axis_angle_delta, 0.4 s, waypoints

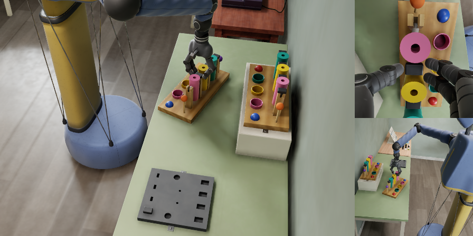R 678 -274 170, 0 0 -100, -96 28 0, 37, tips 0 -30 176, 15 30 178, -15 30 178. Base. Camera 998 -1731 1353, -20 68 -70, 96 28 1

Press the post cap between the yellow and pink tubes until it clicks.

position: -0.6 0.2 1.7; gripper: 4.1; thumb: 0.0 -0.3 0.0; index: 0.0 0.2 0.0; middle: 0.0 0.2 0.0
base: 0.0 0.0 0.0
